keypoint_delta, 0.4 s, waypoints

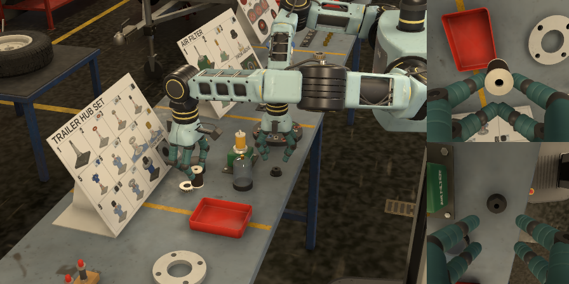R 144 823 1365, 0 100 0, 98 0 -21, 40, tips 19 -28 131, 19 28 131, -19 28 131, -19 -28 131. L -86 713 1127, 0 100 0, -49 0 -87, 22, tips 18 20 131, 19 -18 130, -19 -5 125, -19 5 125. Base. Camera 904, -2 50 87, 100 4 0

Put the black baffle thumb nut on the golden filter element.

R487515511528500544469501455t500500500i500501500m500501500r500500499 L500500500507499513493499488t500475489i499537477m500519487r500481487 B500500500
